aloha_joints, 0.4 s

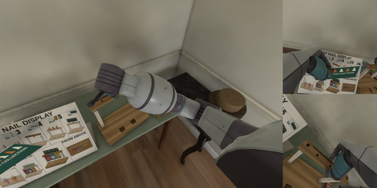R joints 51 27 -48 129 12 -107 33, 579 -59 1024, 11 -27 -96, 96 27 4, 16, tips 21 34 153, 23 85 154, 9 56 79. L joints -27 40 45 137 79 -56 38, 406 393 1060, 23 -70 -68, -95 -31 1, 0, tips 22 -51 153, 25 -69 154, 9 -56 79. Torso joints 537. Base. Camera 140 -30 1511, 60 -25 -76, -38 -92 0
[-0.479, 0.694, 0.777, 2.385, 1.381, -0.974, 0.660, 0.00, 0.022, -0.051, 0.153, 0.025, -0.069, 0.154, 0.009, -0.056, 0.079, 0.886, 0.476, -0.842, 2.252, 0.215, -1.865, 0.582, 0.14, 0.021, 0.034, 0.153, 0.023, 0.085, 0.154, 0.009, 0.056, 0.079, 0.537, 0.000, 0.000, 0.000]

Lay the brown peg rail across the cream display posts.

[-0.480, 0.694, 0.777, 2.385, 1.381, -0.974, 0.660, 0.00, 0.023, -0.062, 0.149, 0.026, -0.060, 0.151, 0.009, -0.056, 0.079, 0.878, 0.482, -0.844, 2.250, 0.214, -1.849, 0.578, 0.01, 0.022, 0.044, 0.151, 0.024, 0.076, 0.152, 0.009, 0.056, 0.079, 0.537, 0.000, 0.000, 0.000]
